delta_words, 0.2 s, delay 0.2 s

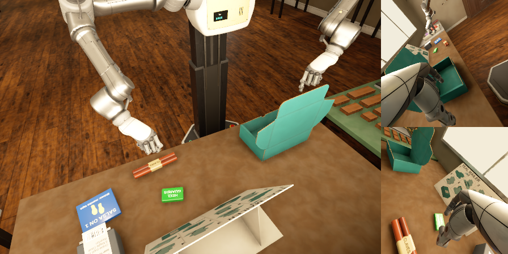R -196 615 523, 5 100 -2, 87 -5 -49, 16, tips 16 28 122, 18 74 123, 7 47 80, -11 44 71. L 486 594 834, 0 100 0, 85 0 52, 59, tips 10 0 134, 16 -103 135, 7 -47 80, -11 -44 72. Base. Camera 1595, -5 70 71, 100 8 0

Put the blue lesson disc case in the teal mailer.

R left 96 up 13 near 31 cw 11t500500500m500500500r500500499 L right 0 close 1t500500500i500501500m500500500r500500500
